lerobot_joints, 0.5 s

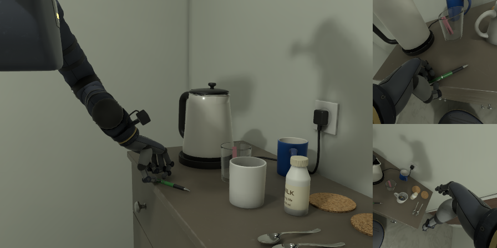R joints 6 135 31 129 -63 61 -124, 385 -215 1461, 0 0 -100, 100 0 0, 96, tips 15 -12 123, 21 106 124, 4 106 125, -13 107 122, -28 104 102. L joints 30 32 -91 118 -10 -92 123, 354 69 952, 12 -23 -97, -88 -48 0, 11, tips 17 -29 106, 18 -65 108, 7 -44 74, -10 -41 66, -21 -39 59. Torso joints 926. Camera 107 -774 1277, 35 92 -19, 93 -36 0
{"right_j1.pos": 5.9, "right_j2.pos": 135.2, "right_j3.pos": 31.5, "right_j4.pos": 129.1, "right_j5.pos": -63.3, "right_j6.pos": 61.3, "right_j7.pos": -123.6, "right_grip.pos": 100, "right_thumb_x.pos": 14.9, "right_thumb_y.pos": -12.0, "right_thumb_z.pos": 123.1, "right_index_x.pos": 21.1, "right_index_y.pos": 105.6, "right_index_z.pos": 124.2, "right_middle_x.pos": 3.9, "right_middle_y.pos": 106.3, "right_middle_z.pos": 125.3, "right_ring_x.pos": -12.6, "right_ring_y.pos": 106.7, "right_ring_z.pos": 121.6, "right_little_x.pos": -28.2, "right_little_y.pos": 104.4, "right_little_z.pos": 102.2, "left_j1.pos": 30.1, "left_j2.pos": 32.2, "left_j3.pos": -91.1, "left_j4.pos": 118.1, "left_j5.pos": -9.5, "left_j6.pos": -92.2, "left_j7.pos": 123.1, "left_grip.pos": 11, "left_thumb_x.pos": 17.5, "left_thumb_y.pos": -28.7, "left_thumb_z.pos": 106.4, "left_index_x.pos": 17.9, "left_index_y.pos": -64.8, "left_index_z.pos": 107.9, "left_middle_x.pos": 6.5, "left_middle_y.pos": -43.6, "left_middle_z.pos": 74.4, "left_ring_x.pos": -9.7, "left_ring_y.pos": -40.7, "left_ring_z.pos": 65.6, "left_little_x.pos": -21.0, "left_little_y.pos": -39.4, "left_little_z.pos": 59.2, "t1.pos": 925.8}

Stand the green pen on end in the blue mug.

{"right_j1.pos": 5.8, "right_j2.pos": 135.2, "right_j3.pos": 31.5, "right_j4.pos": 129.0, "right_j5.pos": -63.4, "right_j6.pos": 61.2, "right_j7.pos": -123.6, "right_grip.pos": 100, "right_thumb_x.pos": 14.9, "right_thumb_y.pos": -12.0, "right_thumb_z.pos": 123.1, "right_index_x.pos": 21.1, "right_index_y.pos": 105.6, "right_index_z.pos": 124.3, "right_middle_x.pos": 3.9, "right_middle_y.pos": 106.3, "right_middle_z.pos": 125.3, "right_ring_x.pos": -12.6, "right_ring_y.pos": 106.7, "right_ring_z.pos": 121.6, "right_little_x.pos": -28.2, "right_little_y.pos": 104.3, "right_little_z.pos": 102.2, "left_j1.pos": 29.5, "left_j2.pos": 31.9, "left_j3.pos": -91.2, "left_j4.pos": 116.4, "left_j5.pos": -10.2, "left_j6.pos": -90.8, "left_j7.pos": 123.5, "left_grip.pos": 6, "left_thumb_x.pos": 17.4, "left_thumb_y.pos": -33.1, "left_thumb_z.pos": 106.7, "left_index_x.pos": 18.0, "left_index_y.pos": -59.8, "left_index_z.pos": 108.5, "left_middle_x.pos": 6.5, "left_middle_y.pos": -43.7, "left_middle_z.pos": 74.5, "left_ring_x.pos": -9.7, "left_ring_y.pos": -40.7, "left_ring_z.pos": 65.6, "left_little_x.pos": -21.1, "left_little_y.pos": -39.4, "left_little_z.pos": 58.7, "t1.pos": 925.7}
